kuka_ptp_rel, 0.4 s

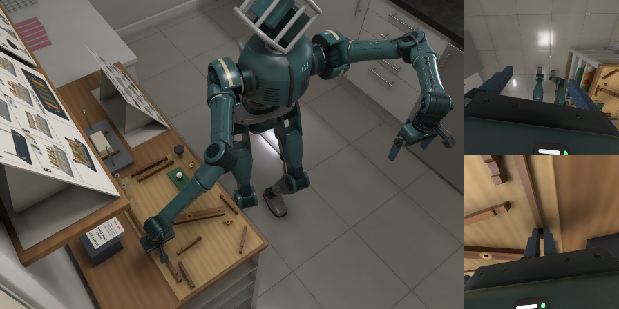R joints 91 18 123 62 60 63 -82, 394 -600 36, -17 -4 -98, 23 -97 0, 9. L joints 129 26 -119 65 124 -97 32, 540 209 391, 0 0 -100, 0 -100 0, 110. Torso joints 406. Base. Camera 1032 -583 1403, -54 22 -81, 37 93 1

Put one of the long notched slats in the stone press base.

R: PTP_REL {A1 4.92, A2 0.09, A3 -2.50, A4 5.44, A5 -1.20, A6 0.73, A7 -4.48}
R: GRIP(0.3)
L: PTP_REL {A1 0.03, A2 0.03, A3 0.00, A4 0.07, A5 0.00, A6 0.01, A7 0.03}
